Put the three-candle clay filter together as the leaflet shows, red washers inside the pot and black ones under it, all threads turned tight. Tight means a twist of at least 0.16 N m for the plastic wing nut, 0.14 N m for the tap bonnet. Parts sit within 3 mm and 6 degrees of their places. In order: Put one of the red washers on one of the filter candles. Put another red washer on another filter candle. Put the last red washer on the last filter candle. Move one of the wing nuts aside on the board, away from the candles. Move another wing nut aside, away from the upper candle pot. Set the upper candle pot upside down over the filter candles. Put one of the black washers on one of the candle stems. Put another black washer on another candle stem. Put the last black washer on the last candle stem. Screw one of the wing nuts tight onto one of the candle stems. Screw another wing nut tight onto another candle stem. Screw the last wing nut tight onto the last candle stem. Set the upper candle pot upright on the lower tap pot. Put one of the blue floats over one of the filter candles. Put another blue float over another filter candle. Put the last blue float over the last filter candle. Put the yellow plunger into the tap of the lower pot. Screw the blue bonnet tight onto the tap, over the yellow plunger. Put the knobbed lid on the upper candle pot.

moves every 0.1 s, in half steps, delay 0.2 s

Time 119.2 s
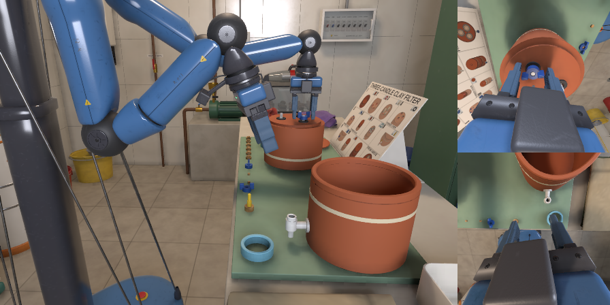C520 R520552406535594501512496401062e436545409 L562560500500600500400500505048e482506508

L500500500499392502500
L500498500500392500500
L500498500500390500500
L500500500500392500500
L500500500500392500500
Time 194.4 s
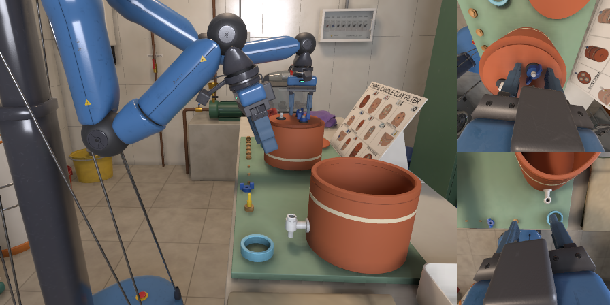C520 R520552406535594501512496401062e436545409 L563561520500600500598500478048e483505517

hold
hold
hold
hold
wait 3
L500498500500500500493
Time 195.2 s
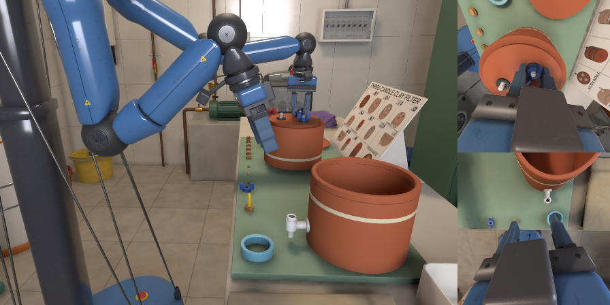C520 R520552406535594501512496401062e436545409 L563561520500600500598500478026e483504517

hold
L500498500498508499500
L500498500498544499500
L500498500500584500500
L500498500500602500500
L500498500500606500500
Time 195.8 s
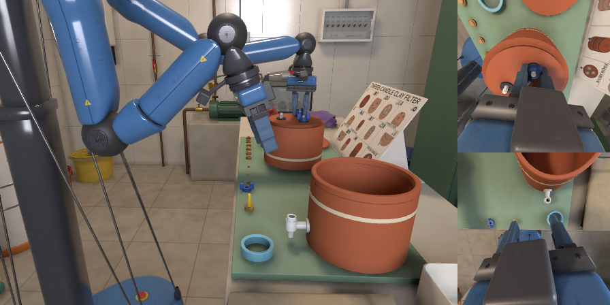C520 R520552406535594501512496401062e436545409 L563561520500600500590500456025e483505517

L500498500500606500500
L500498500500606500500
L500498500498606499504
L498498499498598499523
L498498499500562500500
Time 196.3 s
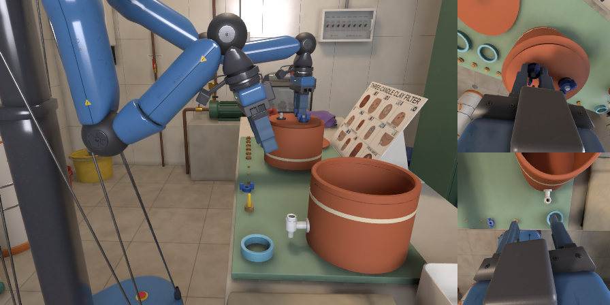C520 R520552406535594501512496401062e436545409 L563561520500600500510500401025e484504517

L498500499500522500500
L500500500500504500500
hold
hold
hold
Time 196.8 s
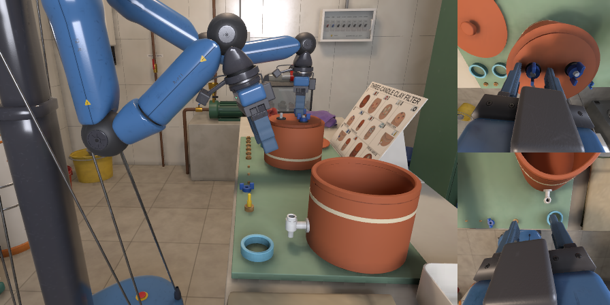C520 R520552406535594501512496401062e436545409 L563561520500600500473500404048e484504517

hold
L498490499
L497478498
L490466489
L482460476500498500500
L470464459500494500500
L456470443500492500500
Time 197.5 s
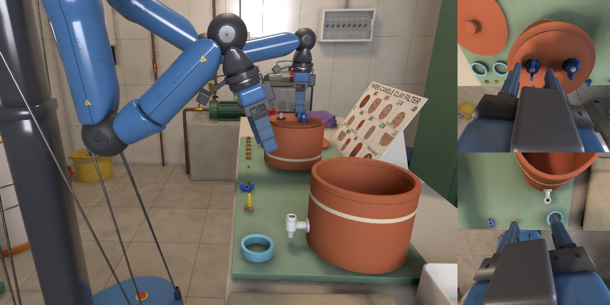C520 R520552406535594501512496401062e436545409 L562556519500600500473500404048e483505517

L449474436498492492500
L448480430498492482500
L447492427496490481500
L447504427495490485500
L448524430496490495500
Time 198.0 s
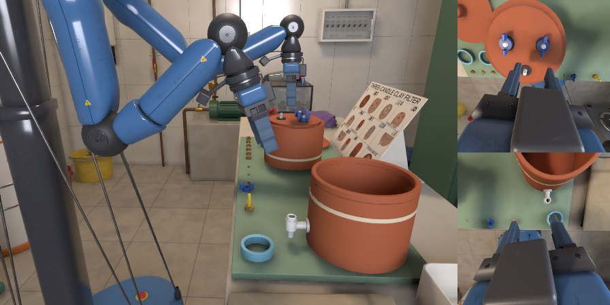C520 R520552406535594501512496401062e436545409 L551548504508600499480501402048e472518510

L447542434497490505500
L448556437498492513500
L448562440501492517500
L449564443503490517500
L449562443503490514500
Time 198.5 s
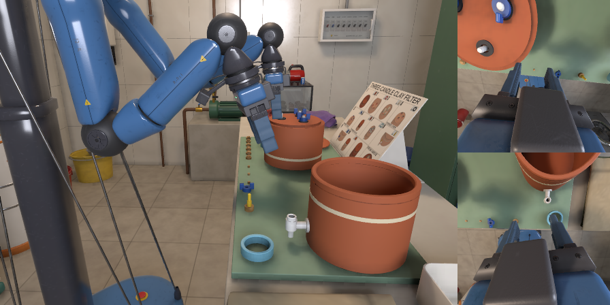C520 R520552406535594501512496401062e436545409 L536556485510599497489499401048e459528503

L450562441502490508500
L452562442501490503500
L455562442498492499500
L455562442498492499500
L459560449499492502500
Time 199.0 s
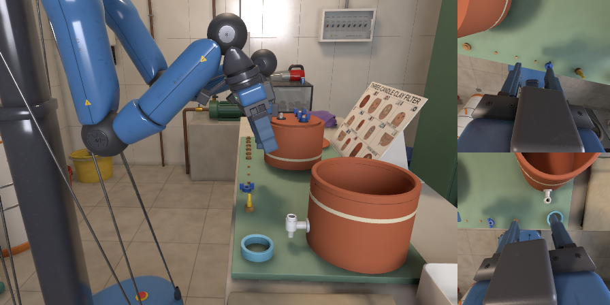C520 R520552406535594501512496401062e436545409 L523574468500600500499500400048e450532497

L467554459500494500500
L477542473498496499500
L487528487
L496512495500498500500
L498504499
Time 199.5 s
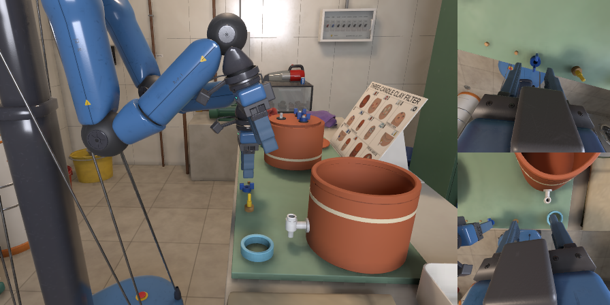C520 R520552406535594501512496401062e436545409 L513590456500600500505500400048e443535495

hold
hold
L500510500
L502524501
L503536499
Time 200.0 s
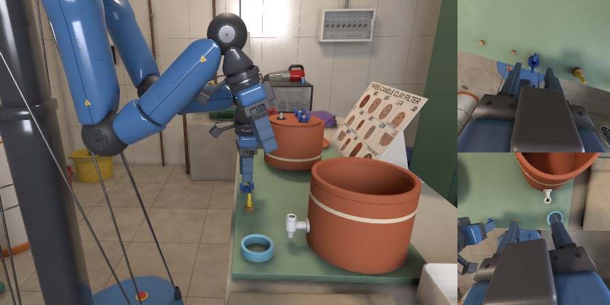C520 R520552406535594501512496401062e436545409 L512592455500600500506500400048e443536495

L503540499
L502530501
L502518501
hold
hold
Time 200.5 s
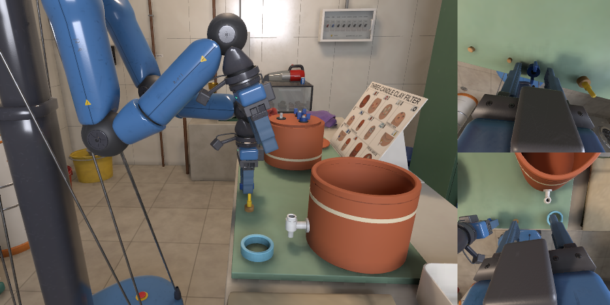C520 R520552406535594501512496401062e436545409 L513601455500600500506500400048e443535494

L498498499500500500473
L498500499
hold
hold
hold
hold
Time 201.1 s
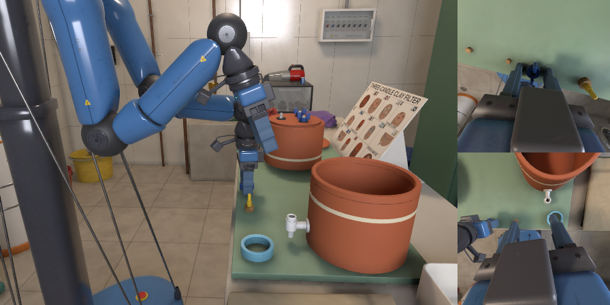C520 R520552406535594501512496401062e436545409 L513601455500600500506500400037e443535494

L500498500
L500490500500500500493
L501478503500498500504
L504462508500494500500
L509448515499490502500
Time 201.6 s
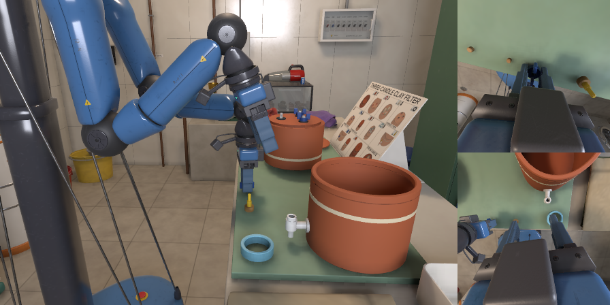C520 R520552406535594501512496401062e436545409 L513600455500600500506500400025e443535494

L516440530499482502500
L521436540500474500500
L527434546500468500500
L530436549502466501500
L530436549502466501500
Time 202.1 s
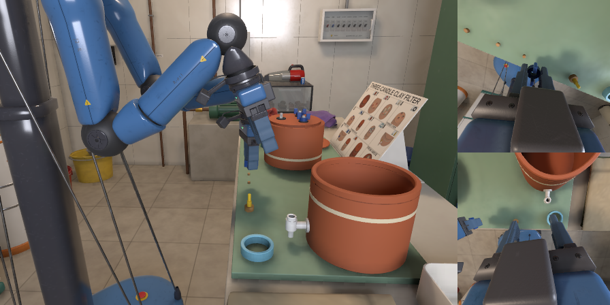C520 R520552406535594501512496401062e436545409 L517584463500600499523499403025e445535497

L528436549500466500500
L529438547499468494500
L528442545497470491500
L529444543495470485500
L530446541495470482500
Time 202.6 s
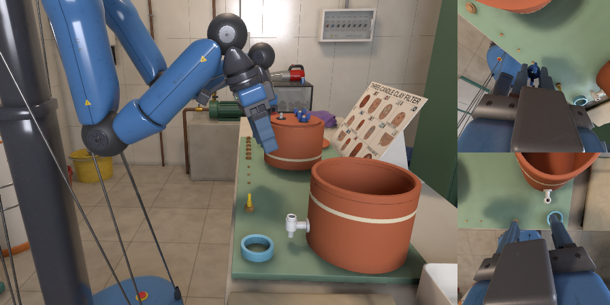C520 R520552406535594501512496401062e436545409 L525567476503600498553497415025e451533500

L531448544494470484500
L533452548493470486500
L537464557495468490500
L539476564498466496500
L540488570498466503500
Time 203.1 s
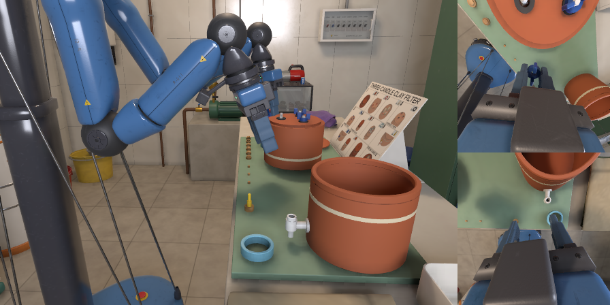C520 R520552406535594501512496401062e436545409 L534553489518598495574483435025e453532505

L539496571499468509500
L534506565500472512500
L527510554500476512500
L516512534500484512500
L507512519501484510500
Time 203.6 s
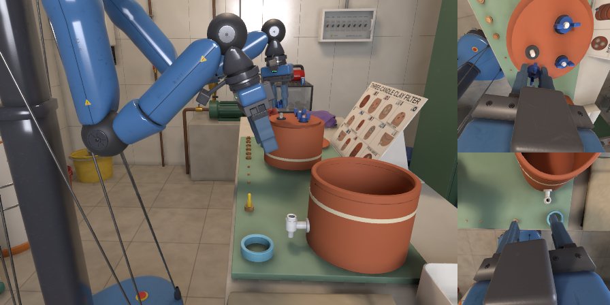C520 R520552406535594501512496401062e436545409 L544551508512599499591488460025e463526511

L503506507497452505500
L499502502494416501500
L500500500496402499500
L500498500493398500500
L500498500493396500500
